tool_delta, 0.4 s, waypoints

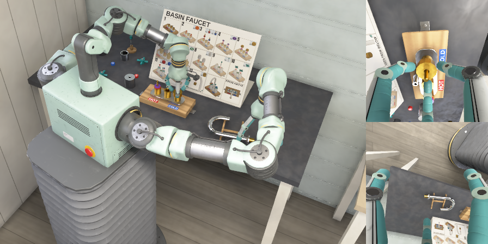R 310 1098 1059, 0 100 0, -80 0 60, 142, tips 0 -82 147, 71 41 147, -71 41 147. L 18 1269 1467, -1 100 0, 1 0 -100, 43, tips 0 29 146, 25 -19 146, -25 -12 145. Base. Camera 2205, 2 71 71, 100 -3 0

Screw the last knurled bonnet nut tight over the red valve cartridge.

R500499500500500500500t500500500 L434482448500501488513t500506501i506501501m494494501 B500500500
